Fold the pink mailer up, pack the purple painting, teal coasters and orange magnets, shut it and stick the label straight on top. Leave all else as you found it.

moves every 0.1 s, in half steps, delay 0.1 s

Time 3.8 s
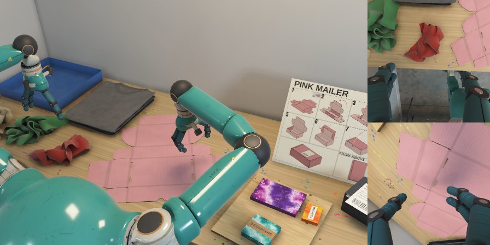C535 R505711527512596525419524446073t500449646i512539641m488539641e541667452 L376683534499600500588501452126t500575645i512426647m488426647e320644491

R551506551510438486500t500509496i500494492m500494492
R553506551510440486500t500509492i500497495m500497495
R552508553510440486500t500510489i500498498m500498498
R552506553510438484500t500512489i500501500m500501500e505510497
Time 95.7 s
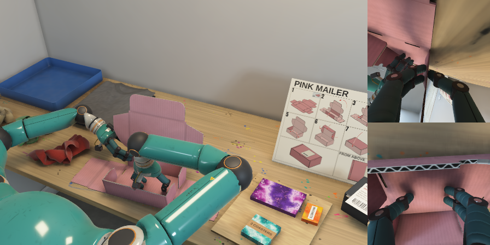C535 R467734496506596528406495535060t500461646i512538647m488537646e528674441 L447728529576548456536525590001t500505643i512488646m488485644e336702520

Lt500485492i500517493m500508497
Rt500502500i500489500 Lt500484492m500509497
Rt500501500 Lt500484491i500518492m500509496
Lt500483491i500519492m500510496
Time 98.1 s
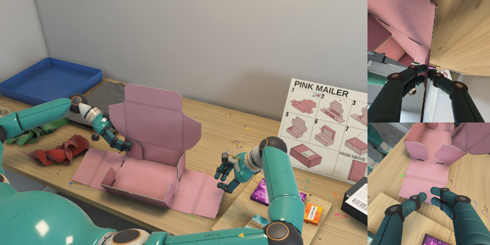C535 R525715478443574536514465593007t500487645i512511647m488512646e546671383 L446715527577549459536519591000t500505644i512489646m488486644e334695520

R542558488496528532500 L492460481
R518562496499514518500 L492466481
R502552499501506511500 L493476486t500484491i500519491m500511495
R498526501 L498490493t500481490i500521490m500514494
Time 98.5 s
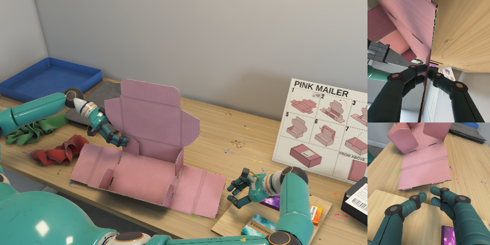C535 R532728476436562545536473589007t500487645i512511647m488512646e546675379 L444707524577549460536519591000t500505644i512489646m488486645e332691519

Lt500479487i500523488m500516492
L500500500t500478487m500517492
Li500524488
hold
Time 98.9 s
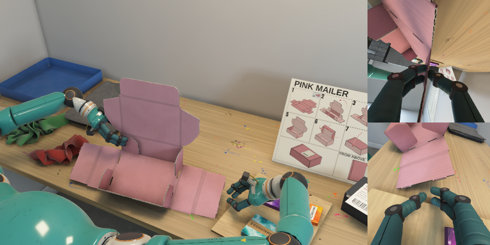C535 R532729476436561546537473589007t500487645i512511647m488512646e546676380 L444706523577549459536519591000t500504644i512489646m488486644e331691519

hold
R499498498 L498500499
hold
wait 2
R487512503507498506500
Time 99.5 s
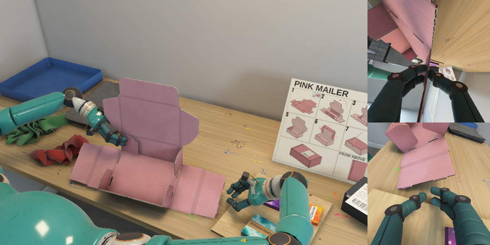C535 R532729476436561546537473589007t500487645i512511647m488512646e546676379 L444706523577549459536519591000t500504644i512490646m488486644e331691519

R474522506515496512500
R467520508517498515500
R464512511513498514500
R461506515509498513500e504528501
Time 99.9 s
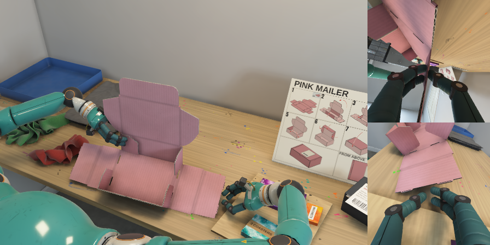C535 R526733477430551550538468587007t500487645i512511647m488512646e547679380 L444706523577549459536519591000t500504644i512489646m488486644e331691519

R461504515509500513500e505538497 L502502501
R475504510e503528495 L504514507t500479488m500518491
R493500504499502504500e502512499 L508530517
R499498502495504505500e500508500 L508542523e510518503
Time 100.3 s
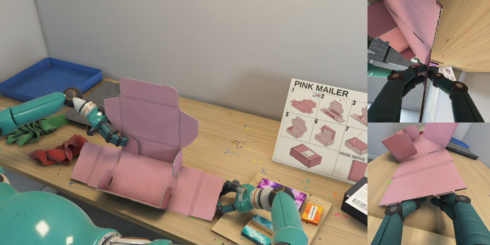C535 R520733480427544552540467585007t500487645i512511647m488512646e547685379 L445708524577549459536519591000t500504644i512490646m488486644e332693519

R501498502490506508500 L507544520e512516503
R501500504487508509500 L506542516e512516503
R501498504487508509500 L505544514t500483491i500520490m500512494
R501498504488508507500e500508500 L504540509t500486493i500518491m500510495e506512502
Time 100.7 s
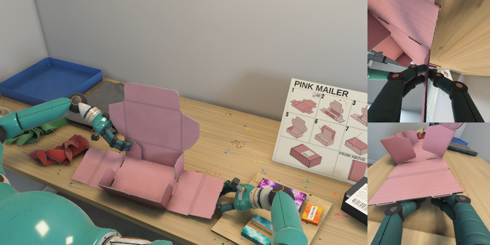C535 R520733481427544552546476585007t500487645i512511647m488512646e547686380 L446718528577549459536520591000t500505644i512489646m488487644e335696520

R501498504488506507500i500501500 L502536507t500485492i500519491m500511495e504518499
R501498504490506508500 L503530505t500482490i500521489m500513494e502518499
R501498504490506508500e500508500 L501528502t500479488i500523488m500514494
R499500502490506506500 L500526500t500478487i500524487m500515493
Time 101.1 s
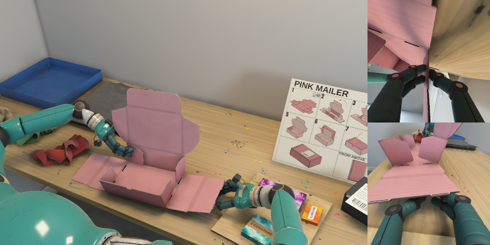C535 R520732481427544552551486585007t500487646i512512646m488512646e547687380 L447725530577549459536519591000t500505645i512489647m488487643e335700520

R500500500495504505500 L500522500
L500518500
R500500500 L500520500
hold
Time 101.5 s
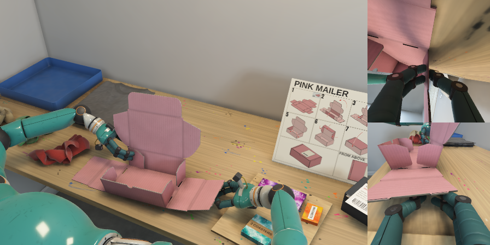C535 R520732481427543552554490584008t500487646i512512647m488512646e547688380 L447728530578548459536519591000t500505645i512489646m488488643e336702520

L498518501
hold
hold
R489492501494504500500t500496500i500504500m500505500e498502491 L496518499e499504498
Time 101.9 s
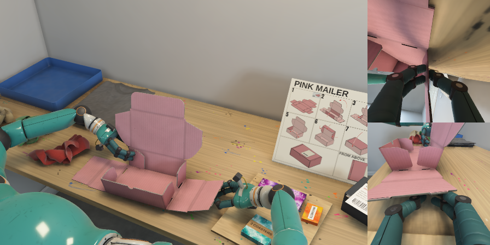C535 R520732481426543552554490584008t500487646i512512647m488512646e547688380 L447728530578548459536519591000t500505645i512489646m488488643e336702520

R479482501489508501500t500487500i500515500m500513500e498496485 Le499500498
R475478500489510501500t500485500i500519500m500515500e497490481
R475476500491510502500i500519499e497486487
R473472501493508502500i500514499e499486489
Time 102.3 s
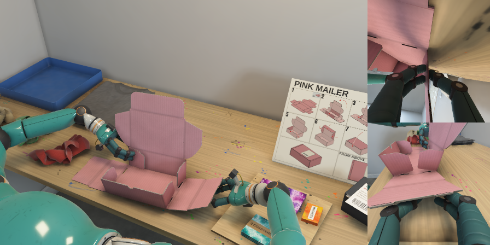C535 R517729481429546553558496581027t500477646i512522646m488521646e547687377 L447728530578548459536519591000t500505645i512489646m488488643e336702519

R472466505496504501500e498482493
R472466505501498498500e499484504 Li500526487m500513494
R473466507509490496500t500501499i500504500m500499500
R477472508521476491500t500507498i500495500m500495499
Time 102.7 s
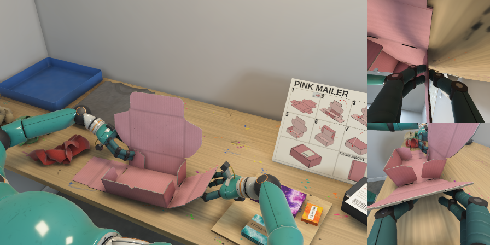C535 R510722482430547554560497580042t500472645i512535645m488527646e547683376 L447728530578548459536519591000t500505645i512489646m488488643e336702519

R481478509531464485500t500514496i500488499m500490497
R485486509538456481500t500519494i500482498m500485496
R487488509540454480500t500494502i500495501m500504501
R487490511542458480500i500500502
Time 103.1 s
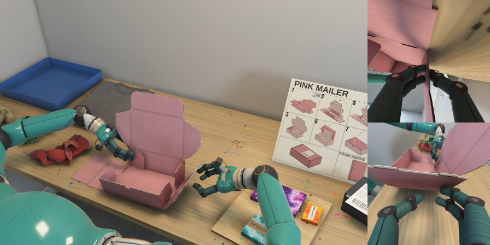C535 R506717483422544544534471589016t500487641i512524644m488516644e548691383 L447728530578548459536519591000t500505645i512489646m488488643e336702519

R486494515546462481500
R487498517550466482500i500504502e498532531
R491502520555470481500e497530520
R490502522556474482500e495534517
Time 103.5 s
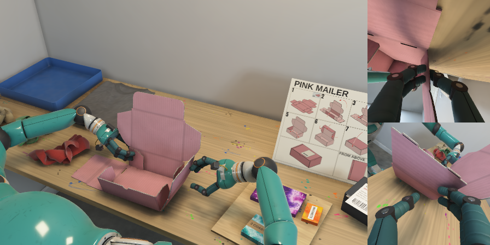C535 R503716485417542537507442581036t500473646i512526646m488526646e547696388 L447728530577548459536519591000t500505645i512489646m488488643e336702519

R488504522556474484500e494536521
R486504523556476484500i500502501
R481502526556478484500
R479500525553480487500i500502500 L494516498509500498500
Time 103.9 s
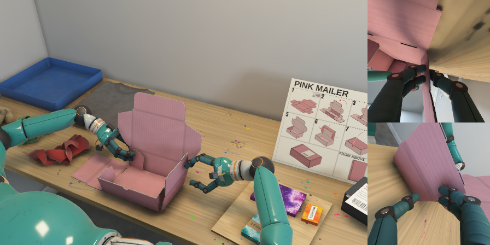C535 R501716490415537538485414549037t500472646i512527647m488527646e546704393 L447728530577548459536519591000t500505645i512489646m488488643e336702519

R477500525547482487500 L493516496516500496500
R474498522532488490500 L493518496518500494500
R473496518515494489500i500501500 L493518496516500494500
R478496513505498483500i500499500 L493520496516500494500
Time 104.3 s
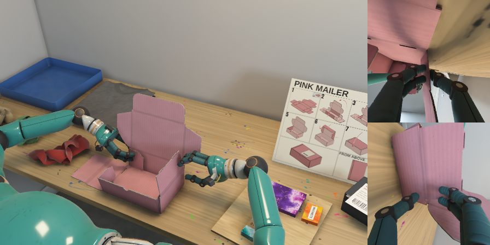C535 R495715495413532539471405514038t500472646i512529647m488526646e544712399 L447728529580549464537509593000t500506645i512489646m488489643e333702518

R481498508499500473500m500502501e508462508 L493520496518500494500t500477486i500526486m500511495
R484498504497502466500i500499499e511450507 L493522496518500494500t500474482i500523489m500511496
R487500503498504460500i500499499m500503501e510446511 L493522496518500496500
R486504505497504458500m500504501 L494524498511500499500
